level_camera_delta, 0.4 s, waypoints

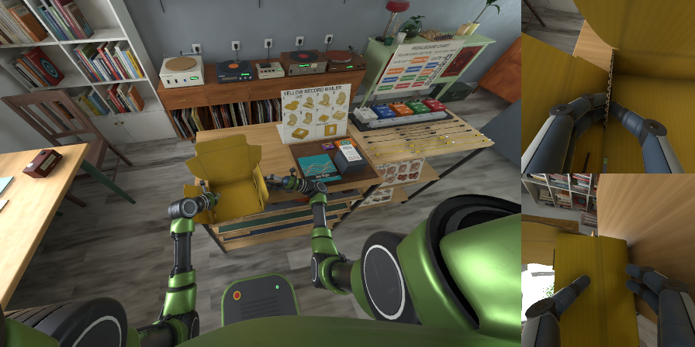R 31 701 460, -91 31 27, 35 93 10, 48, tips 0 -33 146, 12 32 147, -12 32 146. L -238 740 403, -17 80 58, 96 0 27, 0, tips 0 6 144, 12 -8 145, -12 -8 147. Base. Head -10 54. Camera 774, 0 81 59, 100 0 0

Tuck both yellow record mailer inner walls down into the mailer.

R470493492497494501513t500492499i500505499m500505500 L500506500498500499500t500474483i500521490m500526485 B500500500
